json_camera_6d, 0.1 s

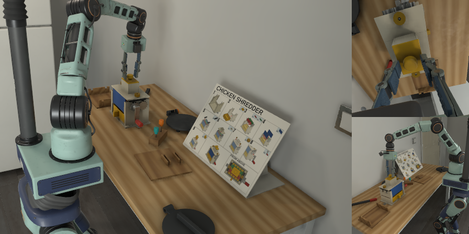R -210 -202 1785, -15 82 56, -86 17 -49, 44. Base. Camera 827, 7 -90 -43
{"arm": {"position": [-0.210, -0.202, 1.785], "rotation": [0.490, 0.552, -0.674, -0.858, 0.170, -0.485], "gripper": 0.044}, "base": [0.000, 0.000, 0.000]}

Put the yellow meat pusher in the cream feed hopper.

{"arm": {"position": [-0.208, -0.221, 1.776], "rotation": [0.489, 0.553, -0.675, -0.858, 0.168, -0.485], "gripper": 0.045}, "base": [0.000, 0.000, 0.000]}
